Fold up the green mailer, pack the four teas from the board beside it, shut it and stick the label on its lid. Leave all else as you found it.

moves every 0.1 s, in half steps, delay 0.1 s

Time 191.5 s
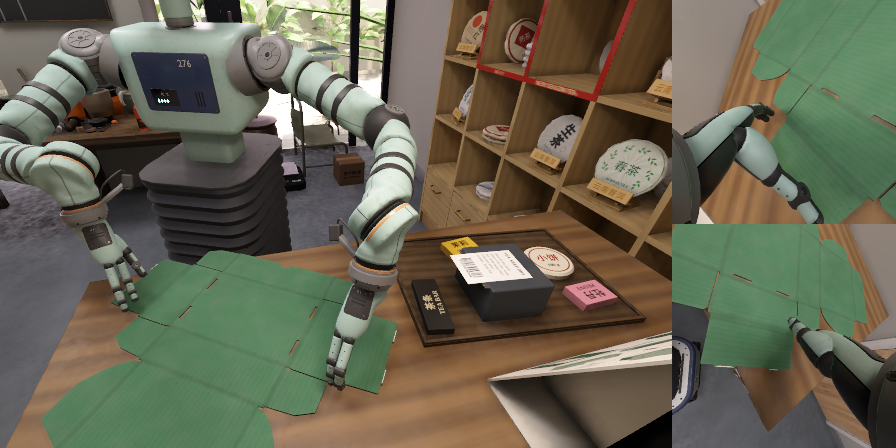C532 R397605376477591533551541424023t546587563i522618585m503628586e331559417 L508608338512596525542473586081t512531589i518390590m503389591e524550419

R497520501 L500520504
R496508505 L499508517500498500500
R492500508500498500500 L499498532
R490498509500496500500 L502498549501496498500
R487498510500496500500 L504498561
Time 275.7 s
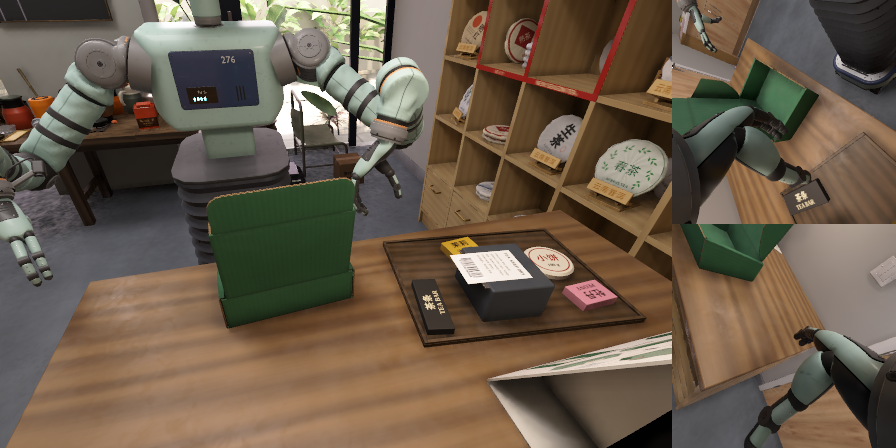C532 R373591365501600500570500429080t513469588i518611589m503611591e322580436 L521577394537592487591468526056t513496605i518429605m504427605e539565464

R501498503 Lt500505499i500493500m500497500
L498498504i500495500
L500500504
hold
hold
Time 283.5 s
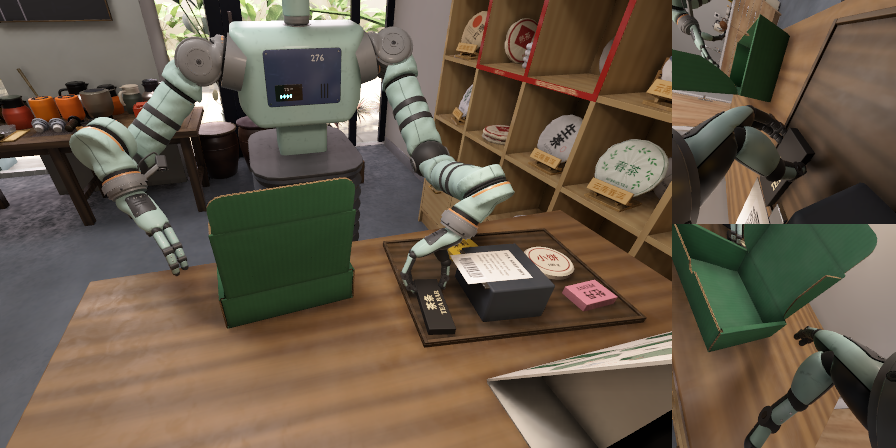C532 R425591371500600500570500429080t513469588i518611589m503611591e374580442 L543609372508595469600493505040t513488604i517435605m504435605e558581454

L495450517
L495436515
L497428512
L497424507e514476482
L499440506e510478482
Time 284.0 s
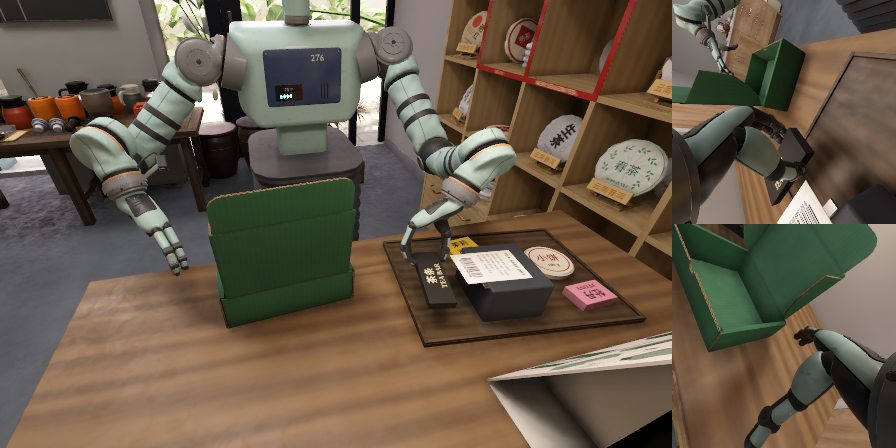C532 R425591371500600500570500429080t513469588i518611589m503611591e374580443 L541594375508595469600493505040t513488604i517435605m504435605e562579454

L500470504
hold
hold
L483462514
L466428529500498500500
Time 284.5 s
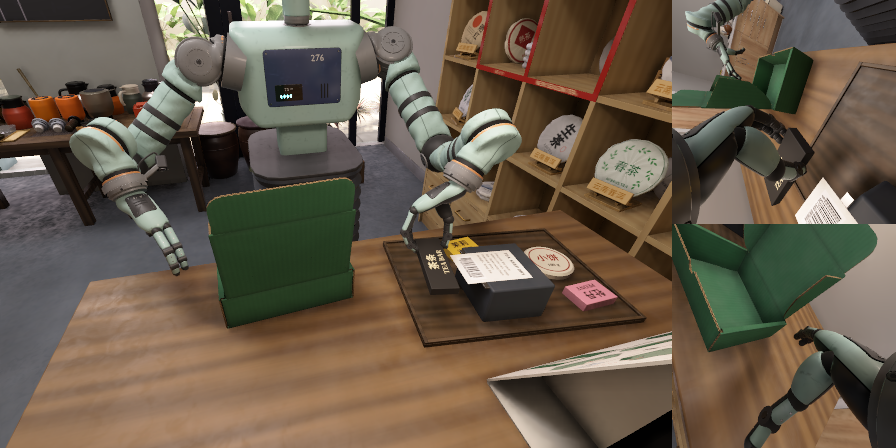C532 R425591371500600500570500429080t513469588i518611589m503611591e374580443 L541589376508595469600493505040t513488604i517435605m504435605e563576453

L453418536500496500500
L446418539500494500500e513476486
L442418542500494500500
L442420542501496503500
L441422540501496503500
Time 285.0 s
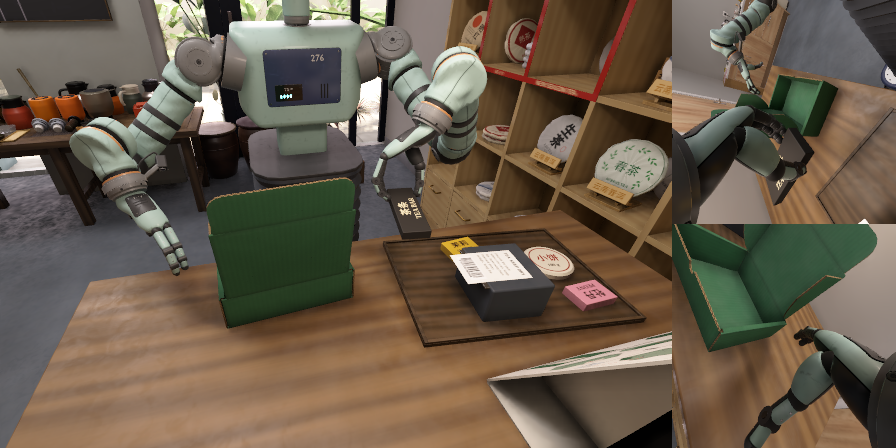C532 R425591371500600500570500429080t513469588i518611589m503611591e374580443 L527565386510594469599493510040t513488604i517435605m504435605e568569450

L439424539502494501500e503450469
L430438535502494501500e487456466
L419454530499492502500e474466465
L408474521499490502500e459478464
L402492514499490502500e443488466
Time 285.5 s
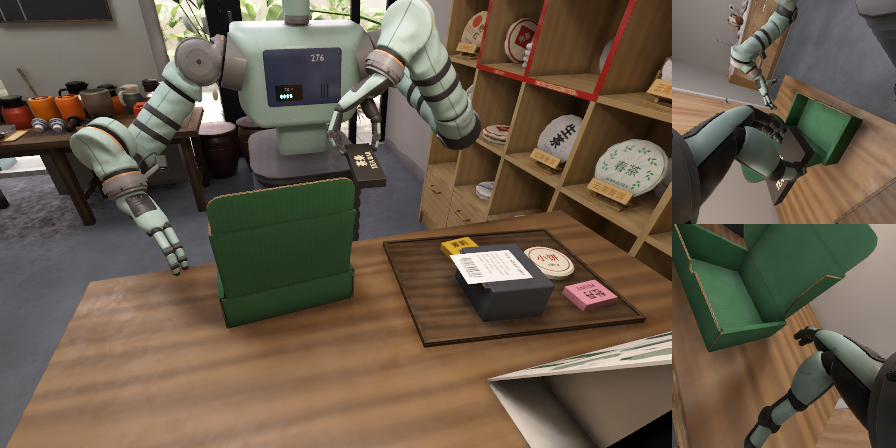C532 R425591371500600500570500429080t513469588i518611589m503611591e374580442 L507550395512595470598493517040t513488604i517435605m504435605e567557441

L407512507499492502500e436504476
L415530500499492502500e433522488
L429552493499492502500
L441570485499494502500e461536509
L448580479499494502500e484520506
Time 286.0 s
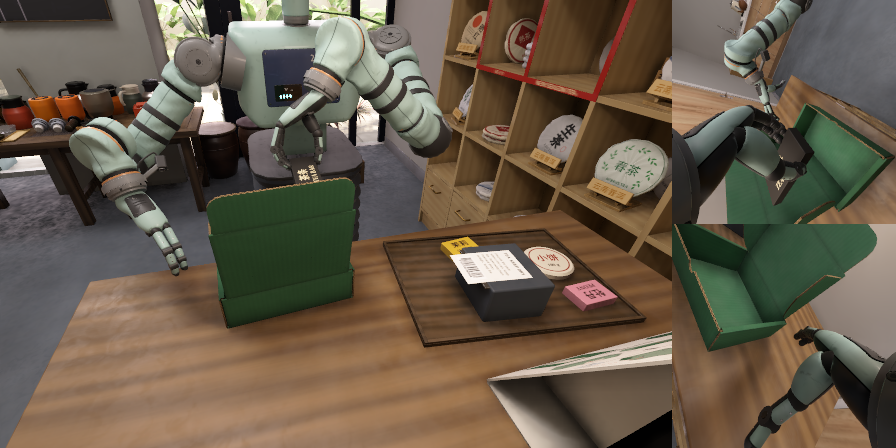C532 R424591371500600500570500429080t513469588i518611589m503611591e374580442 L483559394514595472597493525040t513488604i517435605m504435605e551560436

L449584478497494501500e493506501
L449586478497494501500e493498497
L449584478499494502500t499483497e485494494
L451584476499496502500e471510501
L457584479497496501500
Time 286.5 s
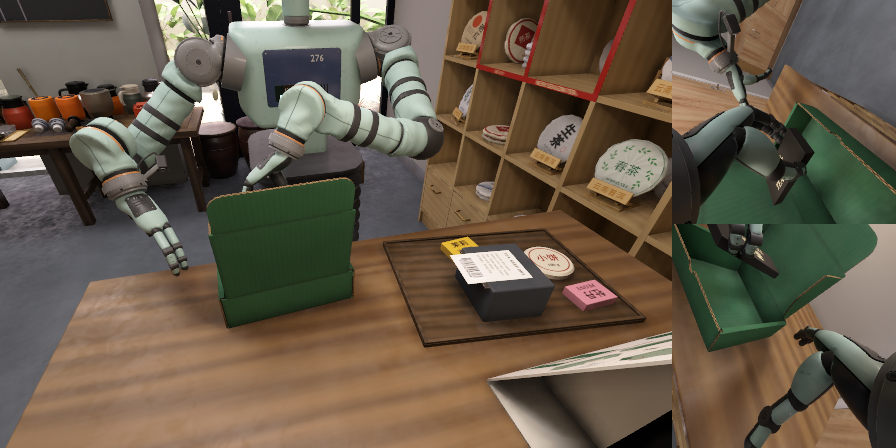C532 R425591371500600500570500429080t513469588i518611589m503611591e374580442 L468583388516595473595492531040t513488604i517435605m504435605e547560435

L470582485497496501500
L482578490
L495568498
L499554502
L502542501
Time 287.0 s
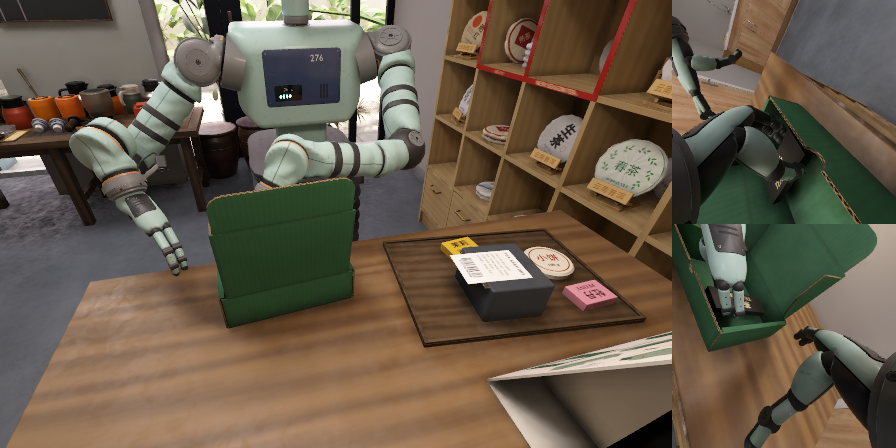C532 R425591371500600500570500429080t513469588i518611589m503611591e374580442 L461603384517595473594493533040t512488604i517435605m504435605e539568439

L504530502t502483498
L503514503
hold
L501498503
hold
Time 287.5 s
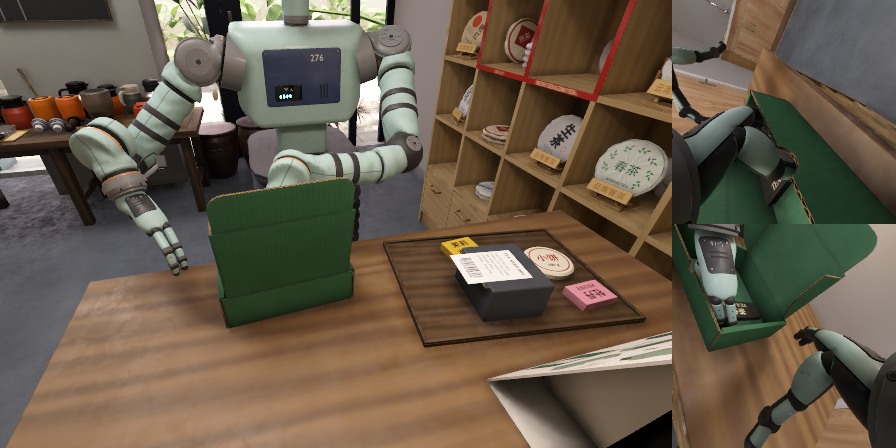C532 R425591371500600500570500429080t513469588i518611589m503611591e374580442 L461611384516595472594493532040t512488605i517436605m504435605e538571441

Lt501487498i500508499m500505499
Lt500495500i500503500m500502500
L501494503t500501500i500499500m500499500
L501492503t500501500i500499500m500499500
L503484503t500502500i500498500m500498500
L504448502t500502500i500498500m500497500
L507412503500498500500t500505500i500494500m500494500
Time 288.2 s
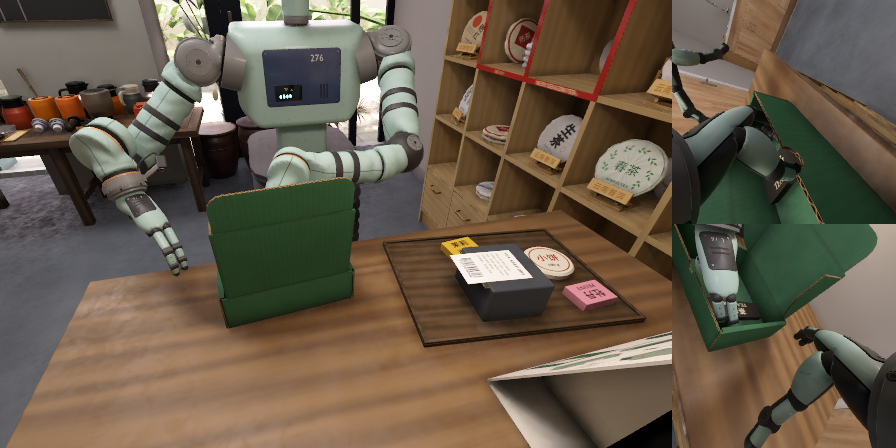C532 R425591371500600500570500429080t513469588i518611589m503611591e374580442 L462608384516595472594493532044t512491605i517434605m504433605e538571441

L526408509t500509499i500489500m500489500
L540422513t500513499i500485500m500485500
L529454508
L511482505
Lm500498500
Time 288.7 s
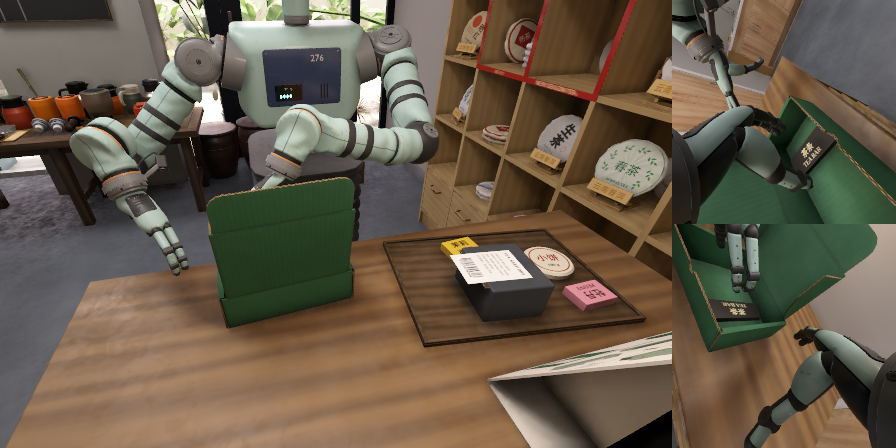C532 R425591371500600500570500429080t513469588i518611589m503611591e374580442 L467590386516595472594493533071t512502604i517419605m503419605e545564437

hold
L509496504500498500500t501501500i500498500m500499500
L544480515t501506499i500493499m500493500e544490504
L578464526501498503500t500512496i500488496m500488497e577484510
L596460531501496503500t500516493i500485492m500483493e587486521
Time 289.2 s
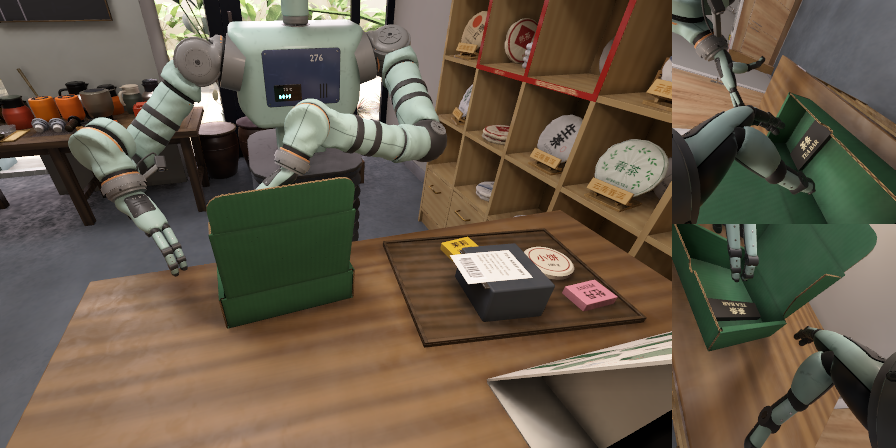C532 R424591371500600500570500429080t513469588i518611589m503611591e374580442 L474587387517595472594494534081t513508604i518413605m503413605e550563437

L599462533502496501500t501514493i500487492m500486493e586488529
L600464531504496502500t499509495
L599466528504494502500t499504497
L602472525503490503500t500501499m500499499
L605482520504486506500
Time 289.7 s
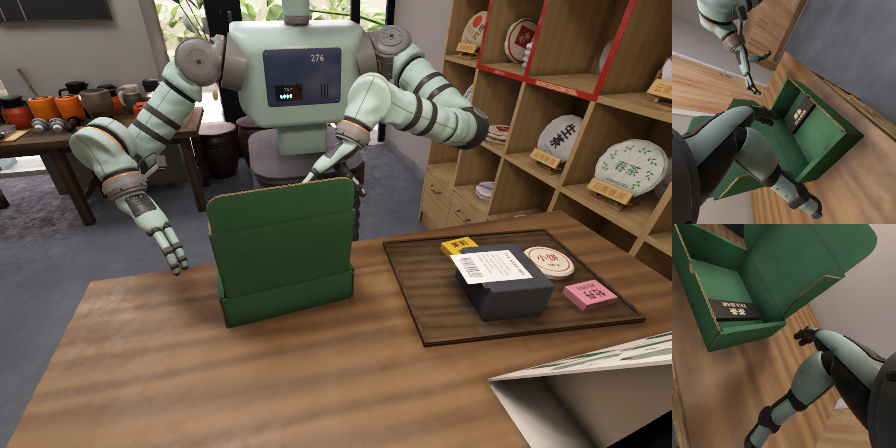C532 R425591371500600500570500429080t513469588i518611589m503611591e374580443 L501577395515595474592496539081t512523596i518398596m503397598e574559446

L609490515504482506500e568494565
L611494511506480507500e562496569
L611496511506478507500e556492571
L610498509506478507500e549490572
L608504504506480507500e540492568
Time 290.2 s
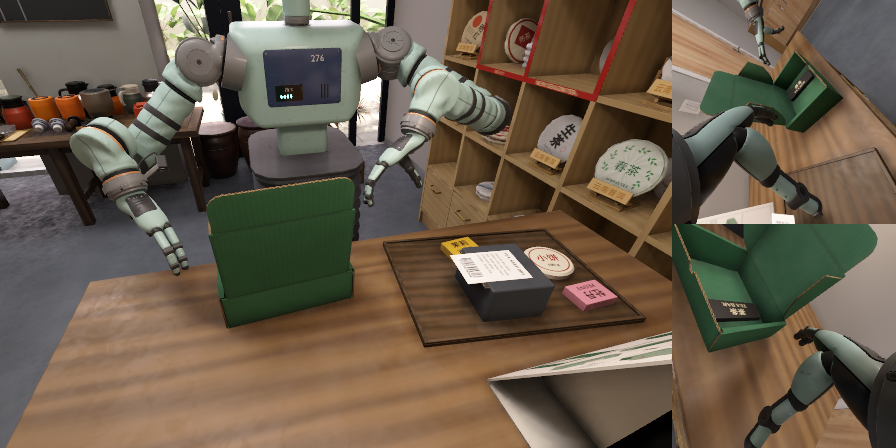C532 R425591371500600500570500429080t513469588i518611589m503611591e374580442 L528576398513597480585500553081t513523596i518398596m503397598e593557464

L607510501504480506500e532494562
L605516496504478506500e524498554
L605518494503478508500
L604520493503478508500
L606522492506478507500
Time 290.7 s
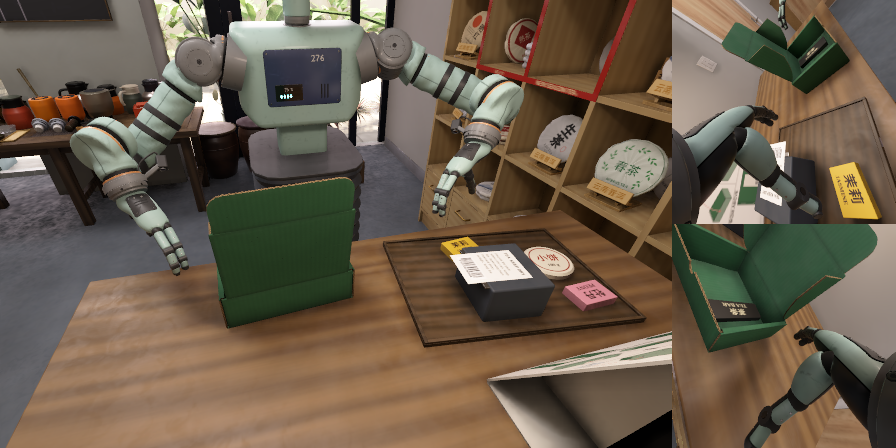C532 R425591371500600500570500429080t513469588i518611589m503611591e374580442 L561580397507599487571504570081t513523596i518398596m503397598e602555482

L604520491504478506500
L604520493504478506500
L604522493504478506500e498506504
L603522490504478506500
L598526491504480506500
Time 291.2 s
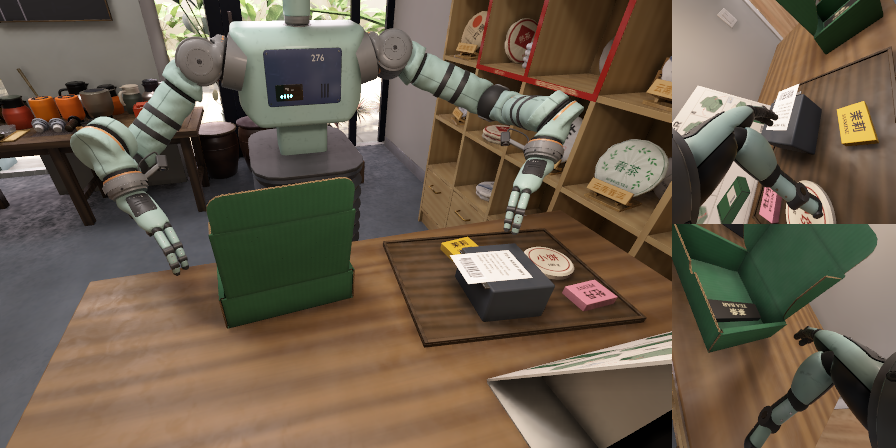C532 R425591371500600500570500429080t513469588i518611589m503611591e374580442 L588586395502600492556505583081t513523596i518398596m503397597e604555488

L591536492502484505500
L572554490501488503500
L550564491502492501500
L524540495
L505512498
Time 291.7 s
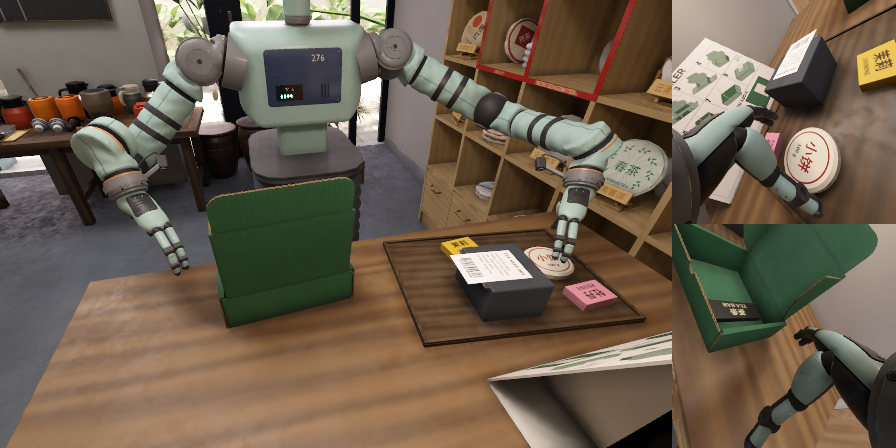C532 R425591371500600500570500429080t513469588i518611589m503611591e374580442 L611601392497600495544506590081t513523596i518398596m503397598e601559483

hold
hold
hold
L497496501
L496510500
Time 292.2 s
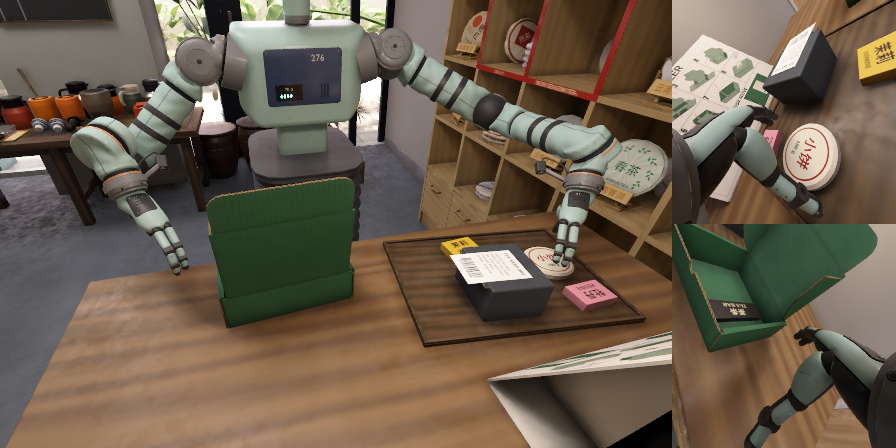C532 R425591372500600500570500429080t513469588i518611589m503611591e374580442 L611602392498600495544505590081t513523596i518398596m503397597e600559482

L492532499
L492544499
L496540500
L497524501
L499508502
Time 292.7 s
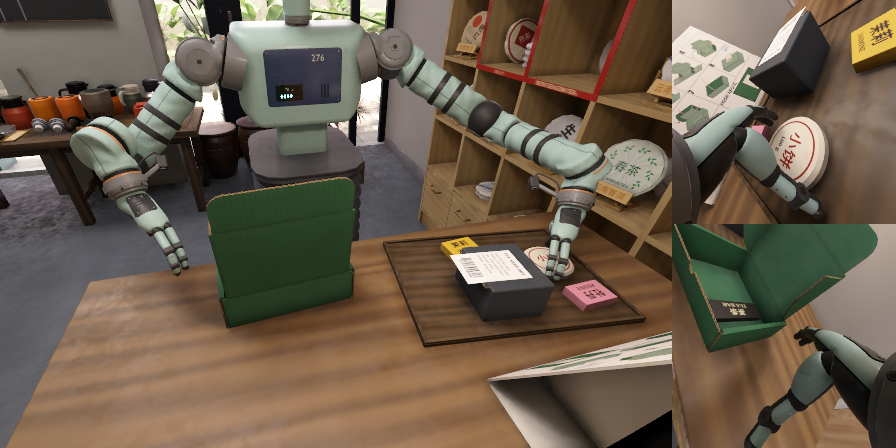C532 R425591371500600500570500429080t513469588i518611589m503611591e374580442 L610611391498600495544505590081t513523596i518398596m503397598e598563481

hold
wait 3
Lt500495503i500505504m500505504
hold
Li500506504m500506504
Li500508504m500507503
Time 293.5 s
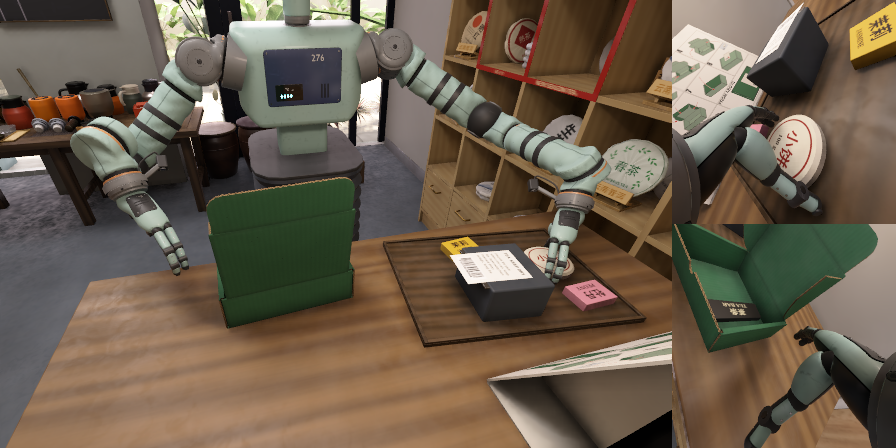C532 R425591371500600500570500429080t513469588i518611589m503611591e374580442 L610612391498600495544505590081t513520598i518401599m503400600e597564481

Li500508504m500507503
Lt500498501m500506503
Lt500498501i500505502m500505502
Lt500497501i501500500m500504501
Lt500496502i500499500m500505501
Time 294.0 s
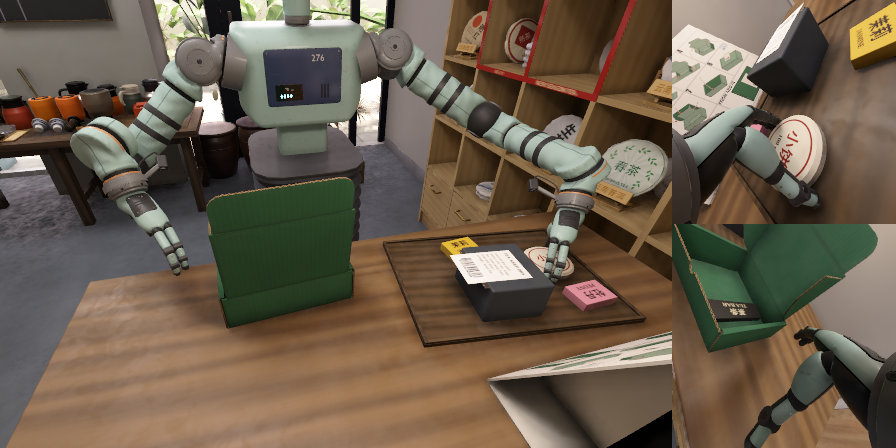C532 R425591371500600500570500429080t513469588i518611589m503611591e374580442 L610612391498600495544505590081t513517600i518410604m503410605e597564481

Lt500496502
Lt500498502m500506501
Lt500498500i500504501m500502500
Lt500491502i500507502m500504500
Lt500484503i500511503m500505500
Lt500484504m500506501
Li500510503m500507501
Lm500508501
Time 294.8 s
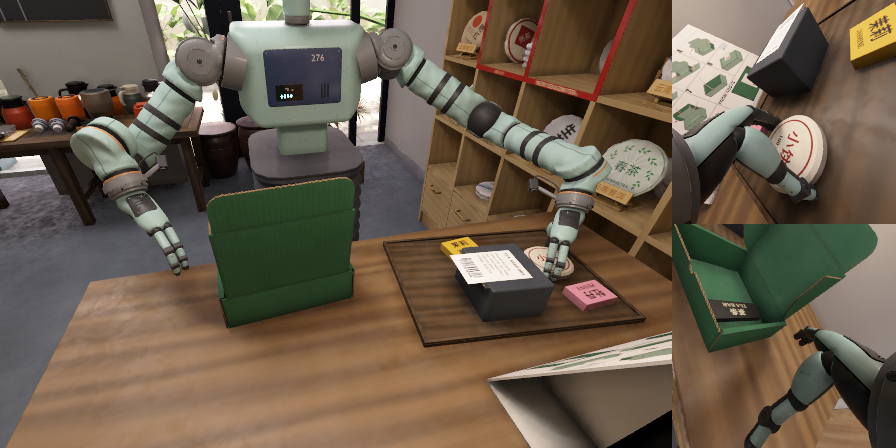C532 R425591372500600500570500429080t513469588i518611589m503611591e374580442 L610612391498600495544505590081t513512602i518411604m503413605e597564481

hold
Li499510503
L499480502
L500446504
L495420507
L483412510
L461418514
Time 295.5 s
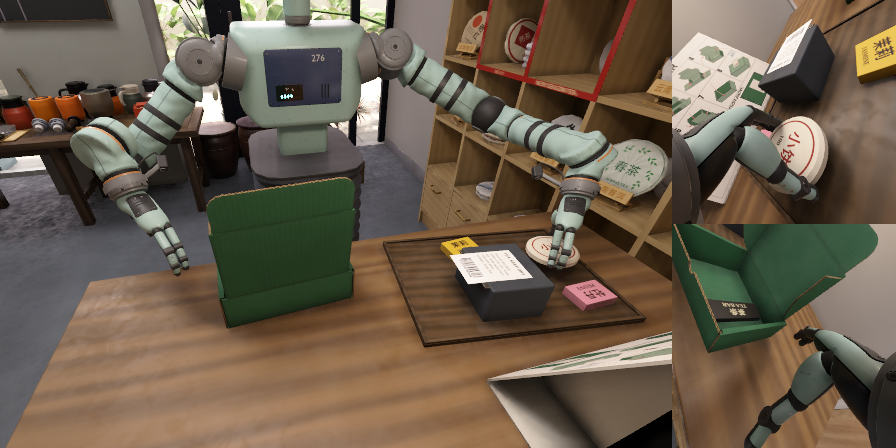C532 R425591371500600500570500429080t513469588i518611589m503611591e374580442 L610602391498600495544505590081t513513602i518411604m503413605e600560483

L435430513
L416438511
L408444510
L404446510
L404446510
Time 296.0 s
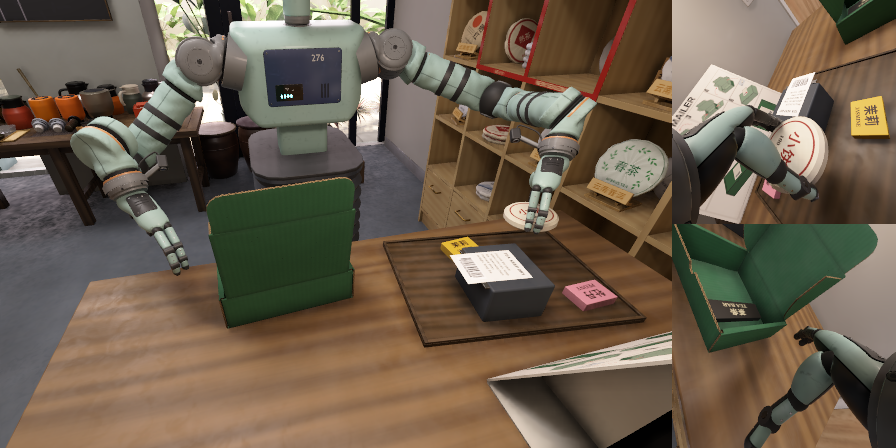C532 R425591372500600500570500429080t513469588i518611589m503611591e374580442 L592584394499600495543505590081t513513602i518411604m503413605e605552488

L404448510
L404446510
L406446511t499487503m501508501e497484468
L406446511e494484460
L406446511e492478453
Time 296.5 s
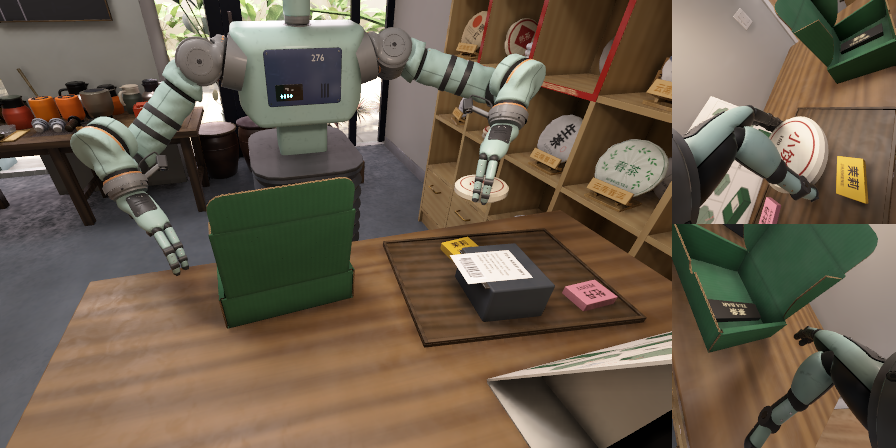C532 R425591371500600500570500429080t513469588i518611589m503611591e374580442 L565570397499600495543505590081t513513602i518411604m503413605e606546484

L404446510e488476447
L404448510e483474440
L406450511e476472435
L403460508e469478427
L401476502
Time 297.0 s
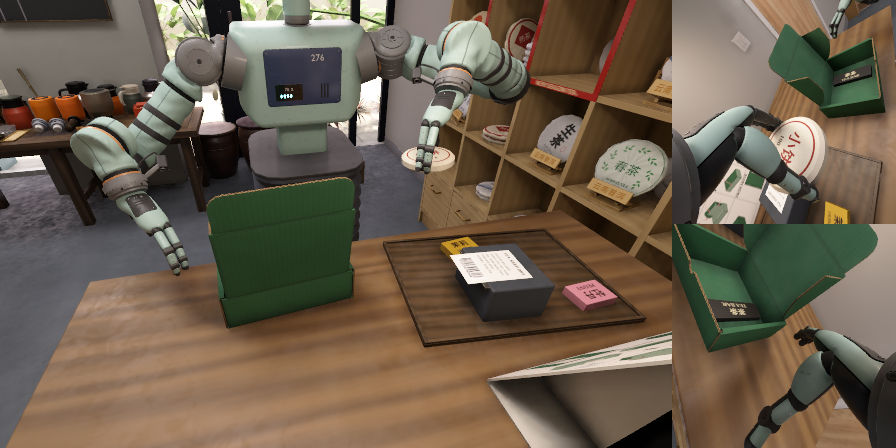C532 R425591371500600500570500429080t513469588i518611589m503611591e374580442 L542557399499600495543505590081t513513602i518411604m503413606e602539469

L399492497
L396502494
L394508493e433506425
L396510494e426508430
L406518491e427512442
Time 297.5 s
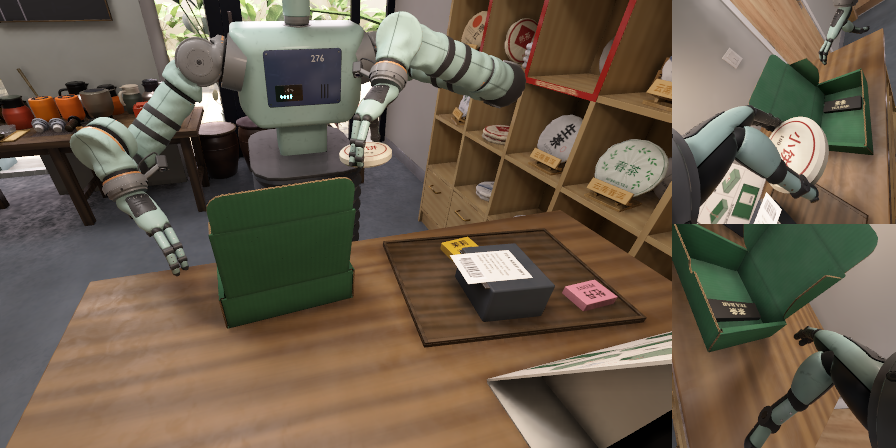C532 R425591371500600500570500429080t513469588i518611589m503611591e374580442 L513555398499600495543505590081t513513602i518411604m503413606e587536447

L420534484e433526458
L439554475e444546473
L460574467
L471588461
L476590461
